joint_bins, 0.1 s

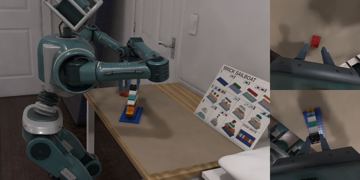R joints 96 23 -82 117 -80 95 29, 335 -31 163, 0 2 -100, 91 -41 -1, 31. L joints 106 64 -114 127 -91 77 11, 357 249 61, 1 0 -100, -78 -63 -1, 46. Torso joints 324. Base. Camera -65 -1416 650, 27 91 -33, 96 -27 5

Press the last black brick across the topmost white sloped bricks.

127 128 127 128 127 127 128 48 128 128 128 128 128 128 128 106 128 128 128 128
